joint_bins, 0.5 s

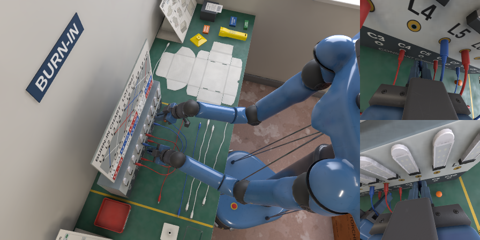R joints -16 16 94 -9 -66 19, 668 -76 928, 71 6 -70, 0 -100 -9, 11. L joints -11 13 82 6 -47 16, 667 86 842, 71 -22 -67, 0 -95 31, 11. Torso joints 686. Base. Camera 437 434 2066, 10 -42 -90, -96 -27 2

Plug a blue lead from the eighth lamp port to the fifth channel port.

128 131 123 128 130 128 0 129 131 124 129 129 127 0 128 128 128 128
